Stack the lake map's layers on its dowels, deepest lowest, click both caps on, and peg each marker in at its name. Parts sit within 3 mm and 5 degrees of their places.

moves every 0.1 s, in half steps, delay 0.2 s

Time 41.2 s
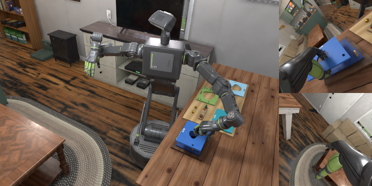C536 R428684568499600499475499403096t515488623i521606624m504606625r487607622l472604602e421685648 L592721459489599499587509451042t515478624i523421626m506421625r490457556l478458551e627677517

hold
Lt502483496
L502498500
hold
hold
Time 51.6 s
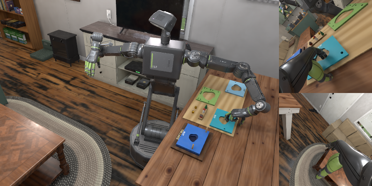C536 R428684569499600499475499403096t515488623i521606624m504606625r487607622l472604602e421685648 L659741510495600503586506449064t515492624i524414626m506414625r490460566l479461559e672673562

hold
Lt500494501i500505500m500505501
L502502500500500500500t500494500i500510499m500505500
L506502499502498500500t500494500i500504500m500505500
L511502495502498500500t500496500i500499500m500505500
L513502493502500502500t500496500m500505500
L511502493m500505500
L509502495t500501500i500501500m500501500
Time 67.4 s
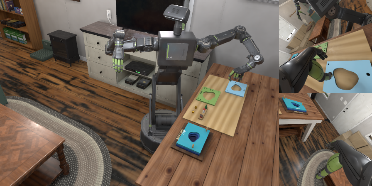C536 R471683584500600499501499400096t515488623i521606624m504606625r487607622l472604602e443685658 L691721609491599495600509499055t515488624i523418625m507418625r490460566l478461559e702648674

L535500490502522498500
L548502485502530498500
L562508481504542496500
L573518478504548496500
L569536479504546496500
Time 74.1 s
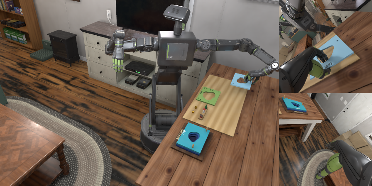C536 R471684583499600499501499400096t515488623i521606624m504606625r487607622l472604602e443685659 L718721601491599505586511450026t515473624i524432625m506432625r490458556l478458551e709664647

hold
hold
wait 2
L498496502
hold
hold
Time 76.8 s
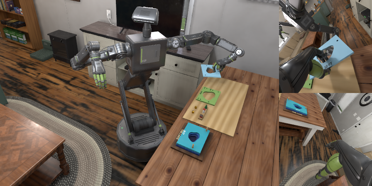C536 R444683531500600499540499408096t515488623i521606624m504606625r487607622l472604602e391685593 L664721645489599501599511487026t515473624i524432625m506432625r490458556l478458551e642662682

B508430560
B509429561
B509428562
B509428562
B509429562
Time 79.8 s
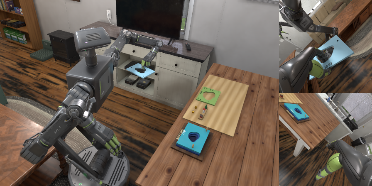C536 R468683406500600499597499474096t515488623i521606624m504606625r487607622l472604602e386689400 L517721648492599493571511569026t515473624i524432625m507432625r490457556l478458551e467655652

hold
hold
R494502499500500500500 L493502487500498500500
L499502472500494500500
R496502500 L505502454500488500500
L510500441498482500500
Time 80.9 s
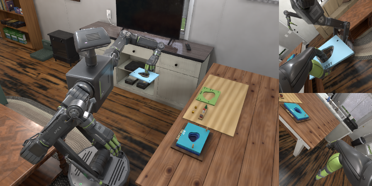C536 R468684405500600499596500474096t515488623i521606624m504606625r487607622l472604602e386689401 L524721630493599491556511582026t515473624i524432625m507432625r490457556l478458551e467657652

L535500383498462498500
L537502385498460498500
L539500386496460498500
L539500386496460496500
L541500382496458496500
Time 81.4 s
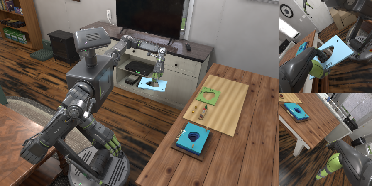C536 R468684405500600499596500474096t515488623i521606624m504606625r487607622l472604602e386689401 L535721598496599490524511597026t515473624i524432625m507432625r490457556l478458551e471667651

L543500382498460498500
L543500380498460498500t502484496i500509498e590590429
L544500378498460498500
L543500380498460496500
L543502382498462496500
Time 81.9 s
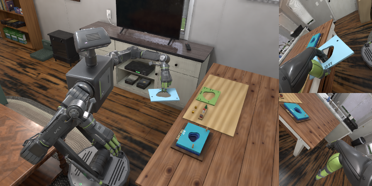C536 R468684405500600499596500474096t515488623i521606624m504606625r487607622l472604602e386689401 L548720566500599489487511599026t515473624i524432625m507432625r490457556l478458551e484686643

L543500382498462498500
L543500382498460498500
L543500382498460496500
L543500380500460496500
L543500380500462498500
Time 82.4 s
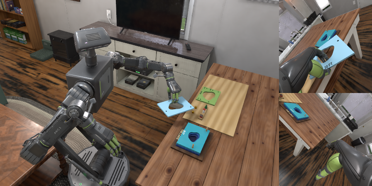C536 R468684405500600499596500474096t515488623i521606624m504606625r487607622l472604602e385689401 L560720534505599489453512587026t515473624i525432625m507432625r490457556l478458551e503697623

L541502384500462498500
L538502389500464496500
L533500405500468496500
L529500421500472496500
L521504440500478496500
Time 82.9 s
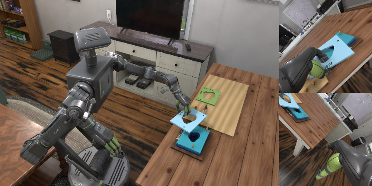C536 R468684405500600499596500474096t515488623i521606624m504606625r487607622l472604602e385689401 L573720502509599491426513566026t515473624i525432625m507432625r490457556l478458551e517701591

L515504459500484498500
L509504477t503483496m499510497
L501504490500496498500
L498502498
L498502500
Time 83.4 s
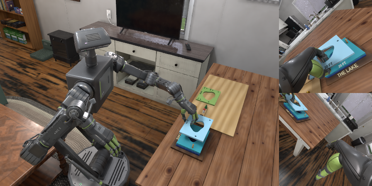C536 R468684405500600499596500474096t515488623i521606624m504606625r487607622l472604602e385689401 L578720487511599493415513551026t515473625i525432625m507432625r490457556l478458551e519699573

R496498504
L496500502
hold
hold
hold
Lt501482495m499508497
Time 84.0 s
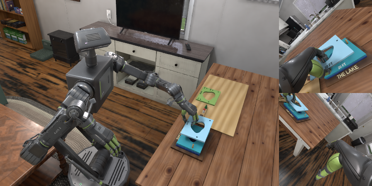C536 R468684405500600499596500474096t515488623i521606624m504606625r487607622l472604602e385689401 L579721486512599493415514551026t516474625i525432625m506433625r490457556l478458551e519699572

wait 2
L490500495
L485502486500500502500
L479506476
L477508471502502502500e501486454
L480510478502504502500
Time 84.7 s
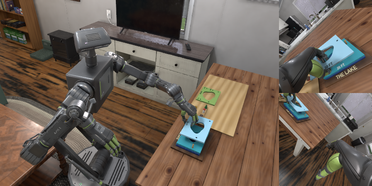C536 R468684405500600499596500474096t515488623i521606624m504606625r487607622l472604602e385689401 L578721484511599493415513551026t516474625i525432625m506433625r490457556l478458551e519699570

L487506489500502502500
L490506497
L494504501
hold
Lt500482495
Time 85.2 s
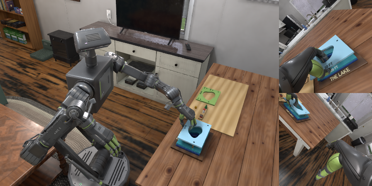C536 R468684405500600499596500474096t515488623i521606624m504606625r487607622l472604602e386689401 L574723479509599494415511552026t516474625i525432625m506433625r490457556l478458551e519699566

hold
hold
hold
L496502502498498500500
L494504501
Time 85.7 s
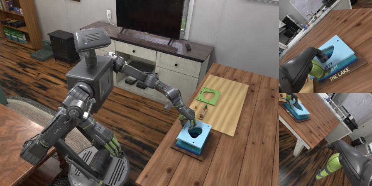C536 R468684405500600499596500474096t515488623i521606624m504606625r487607622l472604602e386689401 L574724479509599494415511552026t515474625i525432625m506433625r490457556l478458551e519699566

L494504503
L496504504
L496506504
L496508504
L496508504
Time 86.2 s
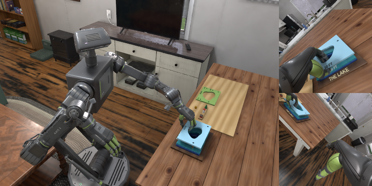C536 R468684405500600499596500474096t515488623i521606624m504606625r487607622l472604602e386689401 L574724479509599493415511551026t515473625i525432625m506432625r490457556l478458551e518700566

L496508504
hold
hold
hold
hold
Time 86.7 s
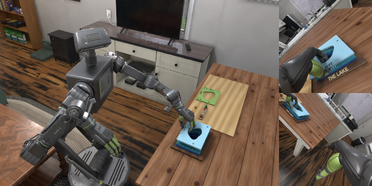C536 R468684405500600499596500474096t515488623i521606624m504606625r487607622l472604602e386689401 L574727479509599493415511551026t515474625i525432625m506433625r490457556l478458551e518701566

L496498504500498498500
hold
L494500503
hold
L496502504
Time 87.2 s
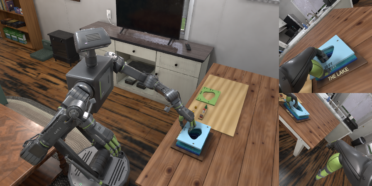C536 R468684405500600499596500474096t515488623i521606624m504606625r487607622l472604602e386689401 L574726479510599494414512550026t515473625i525432625m506432625r490457556l478458551e518701566

hold
hold
hold
hold
L496500504
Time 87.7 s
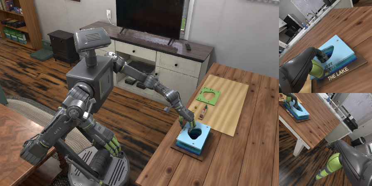C536 R468684405500600499596500474096t515488623i521606624m504606625r487607622l472604602e386689401 L574727479510599494414512550026t515473625i525432625m506433625r490457556l478458551e518701566

L493502505t502483495i498509497
hold
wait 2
L493508505
L494516503498500502500
L496522504
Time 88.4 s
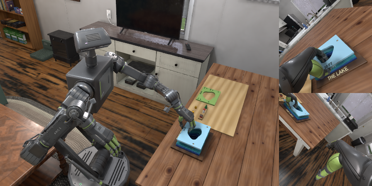C536 R468684405500600499596500474096t515488623i521606624m504606625r487607622l472604602e386689401 L574727479510599494414512550026t515473624i524432625m506432625r490457556l478458551e518701567

L496522504500500502500
L494518503
L494510503
hold
hold
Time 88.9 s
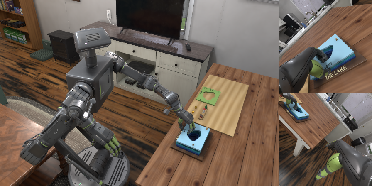C536 R468684405500600499596500474096t515488623i521606624m504606625r487607622l472604602e386689401 L574732479509599493414511550026t515473624i524432625m505432625r490457556l478458551e517704567

L496500504
hold
L494500503500500502500t501488497i499507498m500507497
Lt500496499i500502499m500503499
Lt500501500i500499500m500499500
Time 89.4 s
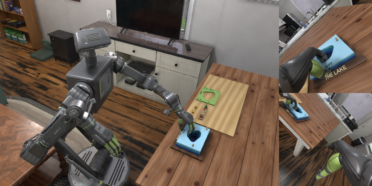C536 R468684405500600499596500474096t515488623i521606624m504606625r487607622l472604602e386689401 L574732479509599493414511550026t515473624i524432625m506432625r490457556l478458551e517704567

L496498502t500503500i500497500m500497500
L496494502t500505500i500495500m500495500
L496486504t500512500i500489500m500490500r500502504l500501503
L496476504t500509500i500493500m500493500r500501503
L498460504i500497500r500502507l501502506
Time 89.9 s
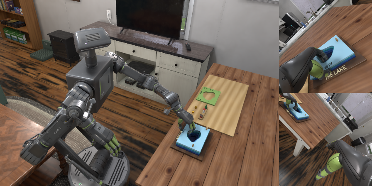C536 R468684405500600499596500474096t515488623i521606624m504606625r487607622l472604602e386689401 L574731479508599493414510550035t515477624i524427625m506428625r490457556l478458551e517704567

R496498504 L498450502t500501500r500501504l501501503
L498458502m501500500
L496474504r500500502l500500502
L496488504
L496494504r500500502
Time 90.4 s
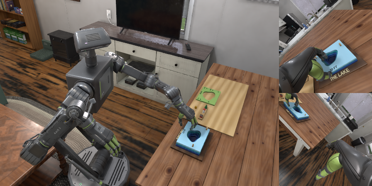C536 R468684405500600499596500474096t515488623i521606624m504606625r487607622l472604602e385689401 L574722479508599493414511550048t515485624i524422625m506422625r490459562l479460556e519699566

Lr500500502l500500502
Lr500500502
hold
Ll501500501
B501500500
B507498500
B518495500
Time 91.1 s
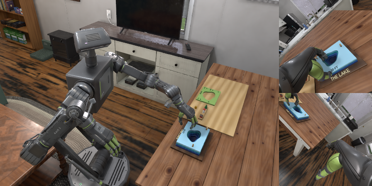C536 R468684405500600499596500474096t515488623i521606624m504606625r487607622l472604602e385689401 L574720479508599493414510550048t515485625i524422625m507422625r490459566l478461559e519698566

B531491500
B541488501
B547487501
L498500502 B549486501
B546487500
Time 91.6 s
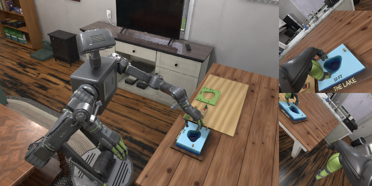C536 R478684399500600499597499474096t515488623i521606624m504606625r487607622l472604602e396689394 L584720473508599493414511550048t515485625i524422625m507422625r490459566l479461560e529698559

B539488500
B530491500
B519495501
L491498505
hold
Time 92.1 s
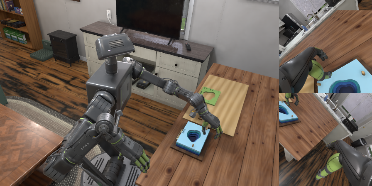C536 R499684386500600499597500474096t515488623i521606624m504606625r487607622l472604602e417689382 L605720460508599493414510550048t515485625i524422625m507422625r490459566l479461560e550698547

hold
hold
hold
hold
hold
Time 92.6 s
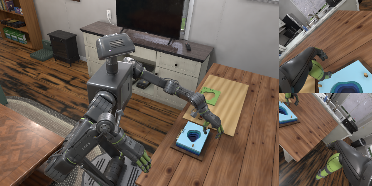C536 R500684386501600499597499474096t515488623i521606624m504606625r487607622l472604602e418689381 L606720461508599493414511550048t515485625i524422625m507422625r490459566l479461560e551698547

hold
hold
hold
R496502502500500500500 L496500516
L499502528
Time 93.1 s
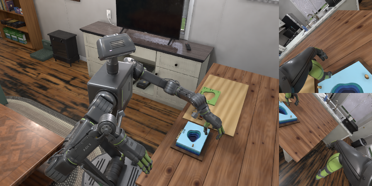C536 R501684386500600499597500474096t515488623i521606624m504606625r487607622l472604602e418689381 L606720460508599493414510550048t515485625i524422625m507422625r490459566l479461560e551698546

L503502547
L505500563
L507498581
L507500597
L510502612
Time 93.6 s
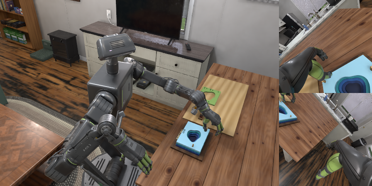C536 R501685385500600499597500474096t515488623i521606624m504606625r487607622l472604602e418689381 L608720469508599493414511550048t515485625i524422625m507422625r490459566l479461560e551700554

L513502620502500502500
L515500624e488490571
L515500624
L514502628
L512502628
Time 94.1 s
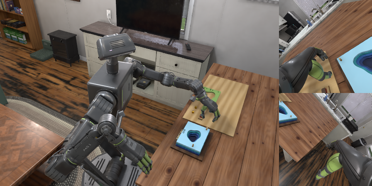C536 R501685386500600499597500474096t515488623i521606624m504606625r487607622l472604602e418689381 L611720495508599494414510550048t515485625i524422625m507422625r490459566l479461560e547701579

L514500628
L514500628
L514502626502500502500
L514502626
L514502628
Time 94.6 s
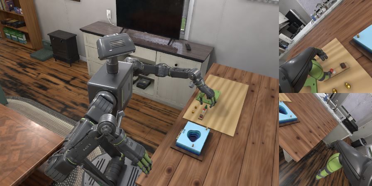C536 R501685386500600499597500474096t515488623i521606624m504606625r487607622l472604602e418689381 L616720529508599494414510550048t515485625i524422625m507422625r490459566l479461560e536698602

L514502630
L512502630500498500500
L512504628
L511514622
L508526614e520502484
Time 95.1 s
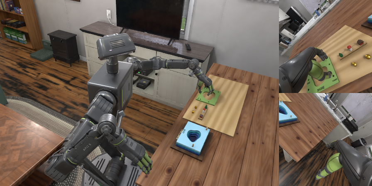C536 R501685386500600499597500474096t515488623i521606624m504606625r487607622l472604602e418689381 L621721566507600495414508550048t515485625i524422625m507422625r490459566l479461560e526691616

L504542591
L501552564502498498500
L496552534
L496542514
L494530503
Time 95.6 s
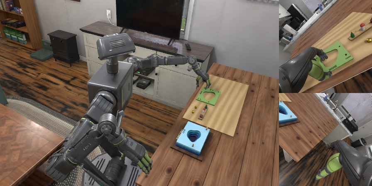C536 R501684386500600499597500474096t515488623i521606624m504606625r487607622l472604602e418689381 L624727591506600494414508550048t515485625i524422625m507422625r490459566l479461560e522690619

R496500502 L494518501
hold
L494506503
hold
hold
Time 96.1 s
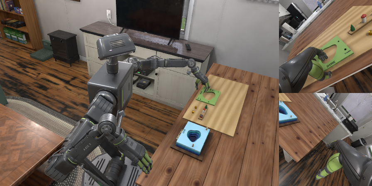C536 R501685386500600499597500474096t515488623i521606624m504606625r487607622l472604602e418689381 L625735594506600495414508550048t515485625i524422625m507422625r490459566l479461560e522692618

hold
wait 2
L490508501500500500500
L490518499
L490524499
L492524501500498500500
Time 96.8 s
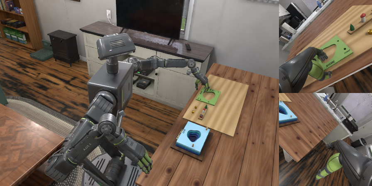C536 R501685386500600499597500474096t515488623i521606624m504606625r487607622l472604602e418689381 L625736594506600495414508550048t515485625i524422625m507422625r490459566l479461560e522692618

L494518501
L494512503
L494506503
hold
hold
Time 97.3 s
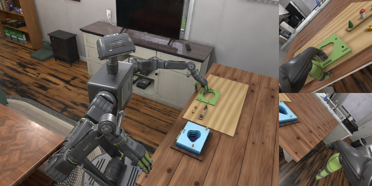C536 R501685386500600499597500474096t515488623i521606624m504606625r487607622l472604602e418689381 L625741593506600496414507550048t515485625i524422625m507422625r490459566l479461560e522694617

L489502505t500495500i500505500m500505500
L485504508498498496500
L483504510t500495500
L481504510498500496500t500495500i500498500m500505500
L483504508496500496500t500496500
L485502510496498496500t500496500m500501500
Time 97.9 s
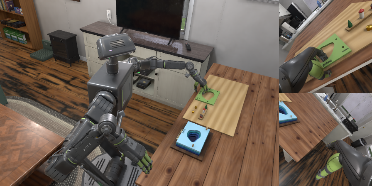C536 R501685386500600499597500474096t515488623i521606624m504606625r487607622l472604602e418689381 L623741594508600495414509550039t515480625i524426625m507426625r490459566l479461560e520694619

Lt501492498i500506500m499503499r500500499l500500499
Lt502478494i499514498m499510497r500500497l500500497
L494502503500500498500t504465485i498521495m499518493
Lt503470486i498518495m500517494r500500497l501500497
Lt502477491i499514496m500514495r500500497l501499498
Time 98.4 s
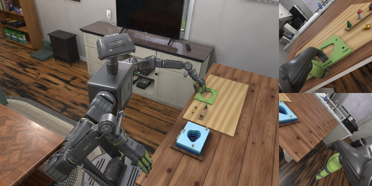C536 R501685386500600499597500474096t515488623i521606624m504606625r487607622l472604602e418689381 L622741595510599493414512550020t516466622i523431625m506432624r490459564l479461558e517693621

Lt501486496i499510498m500511497l501499498
Lt500493498i499506499m499507498r500500497l500500498
L492500503l500500498
L492490503t500491497m499506498r500500497l500500498
L493476505t501488497i500508499m500509498l500499498
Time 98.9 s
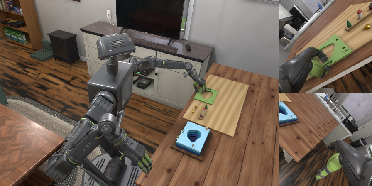C536 R501685386500600499597500474096t515488623i521606624m504606625r487607622l472604602e418689381 L622741595510599494414512550019t516467623i523432625m507433624r490459560l479460555e517693621

L493456505
L492440501r499499498l500499498
L486428484
L478426465498498500500t501486495i499506498l500499499
L465446430m499507497r500498499e522498486
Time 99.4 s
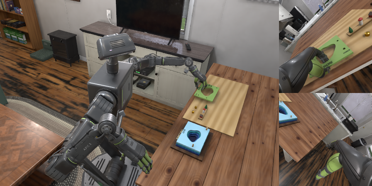C536 R501685386500600499597500474096t515488623i521606624m504606625r487607622l472604602e418689381 L621731594510599494414512550019t516468623i524434625m507434625r490459557l479459551e517690622

L455474400
L448492386498500498500
L448498384
L449502382
L450500384
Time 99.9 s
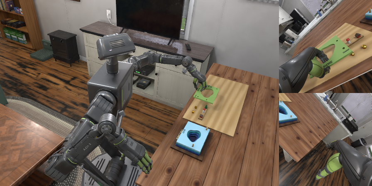C536 R501685386500600499597500474096t515488623i521606624m504606625r487607622l472604602e418689381 L612720570511599494414512550019t516467623i523433625m506433625r490457556l478458551e516685625

L448502384
L448500384498500500500
L448500384
L450500384
L451502382
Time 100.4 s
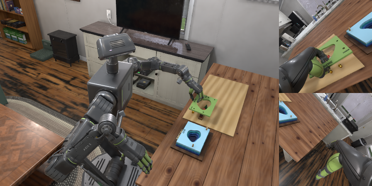C536 R501685386500600499597500474096t515488623i521606624m504606625r487607622l472604602e418689381 L599720538511599493414513549019t516467623i523433625m506433625r490457556l478458551e523694617

L450502384
L450500386
L450500390e553526387
L455502400e544518396
L465502420t500488496m500509496
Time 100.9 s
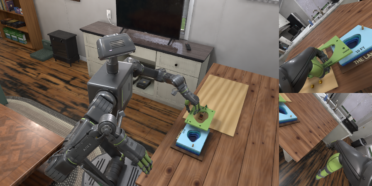C536 R501685386500600499597500474096t515488623i521606624m504606625r487607622l472604602e418689381 L586720506511599493414513549019t516467623i523433625m506433625r490457556l478458551e537706595

L472502441
L478502459
L486504476
L491504489
L494504495
